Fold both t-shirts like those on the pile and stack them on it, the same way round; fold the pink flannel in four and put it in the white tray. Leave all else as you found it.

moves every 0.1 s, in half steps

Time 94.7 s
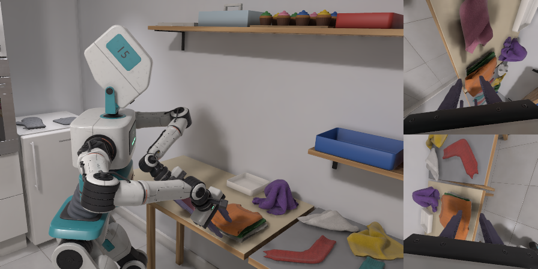C516 R526663517543578545448563442053e439594441 L503661548575565493556442560052e479587616

L500500500e511558519
R502500496 L500504496500500498500e505550508
R513500487e506498502 L499516480500502494500e495536484
R519500481498500502500 L496522470501502492500
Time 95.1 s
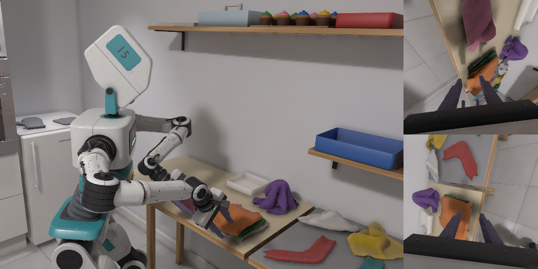C516 R527663516543578545448562442053e439594441 L503662546576564492555442560052e480597617

R513500489 L497514480500502494500
hold
hold
hold
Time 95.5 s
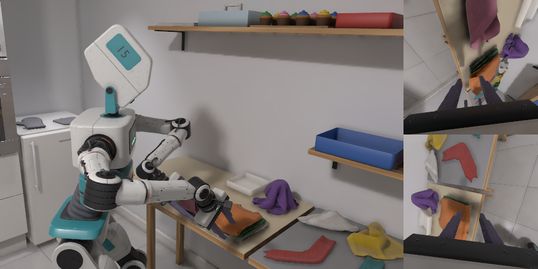C516 R529663515543579544448562441053e441594442 L503664544578562492554440559052e480599614

R514504507 L514508497
R525510516 L528516494
R527514520 L534520496
R525512518 L530518496
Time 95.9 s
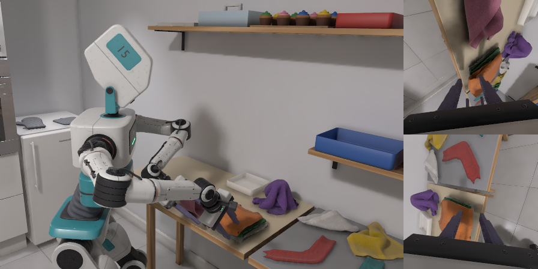C516 R534665518543579544448562441053e446593444 L509667543578562492554440559052e480600615

R521514516 L526516498
R519518515 L524514500
R517520515 L524514500
R513520513 L520512501
